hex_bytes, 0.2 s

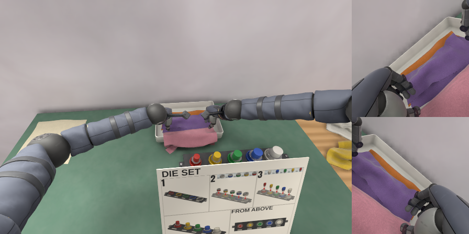R 158 586 484, -6 100 0, -22 -1 98, 22, tips 15 28 124, 21 65 125, 4 66 125, -13 66 122, -28 68 109. L -33 586 471, 7 100 0, -6 1 -100, 22, tips 15 -28 125, 21 -66 126, 4 -65 126, -13 -66 122, -28 -68 109. Base. Head 0 48. Camera 662, 0 74 67, 100 0 0

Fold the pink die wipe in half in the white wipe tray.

8197767BC800800800C6C8008008008008008008008008008007F28007FF7F180081088C7C2800800800C7E7FF7F07FF80080080080080080080080E800800800800800800800800800
